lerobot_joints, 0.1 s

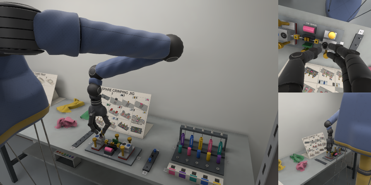R joints 80 38 -116 131 -72 -27 82, 455 -170 923, 0 -3 -100, -15 99 -3, 15, tips 0 -20 177, 15 19 178, -15 18 177. Torso joints 916. Base. Camera -277 -783 1543, 83 40 -38, 42 -91 -3
{"j1.pos": 79.5, "j2.pos": 38.0, "j3.pos": -115.8, "j4.pos": 130.5, "j5.pos": -71.7, "j6.pos": -27.4, "j7.pos": 81.7, "grip.pos": 10, "thumb_x.pos": 0.0, "thumb_y.pos": -19.7, "thumb_z.pos": 176.8, "index_x.pos": 15.2, "index_y.pos": 19.0, "index_z.pos": 177.9, "middle_x.pos": -15.2, "middle_y.pos": 17.5, "middle_z.pos": 177.5, "t1.pos": 916.1, "forward.pos": 0.0, "left.pos": 0.0, "turn_left.pos": 0.0}

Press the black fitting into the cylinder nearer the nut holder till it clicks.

{"j1.pos": 81.8, "j2.pos": 30.4, "j3.pos": -119.2, "j4.pos": 130.2, "j5.pos": -75.9, "j6.pos": -26.5, "j7.pos": 91.2, "grip.pos": 10, "thumb_x.pos": 0.0, "thumb_y.pos": -19.6, "thumb_z.pos": 176.9, "index_x.pos": 15.2, "index_y.pos": 19.6, "index_z.pos": 177.8, "middle_x.pos": -15.2, "middle_y.pos": 18.1, "middle_z.pos": 177.7, "t1.pos": 914.3, "forward.pos": 0.0, "left.pos": 0.0, "turn_left.pos": 0.0}
